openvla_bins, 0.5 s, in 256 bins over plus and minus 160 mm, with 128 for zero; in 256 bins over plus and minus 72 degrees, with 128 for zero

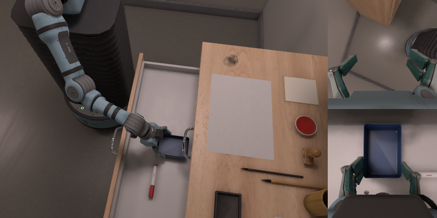R 1 149 1114, 45 42 79, -13 90 -41, 89. L 157 -554 1274, 11 61 79, -95 29 -9, 120. Camera 1108, 1 -43 -90

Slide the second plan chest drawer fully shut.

150 137 139 128 128 127 169 128 128 128 128 128 128 255
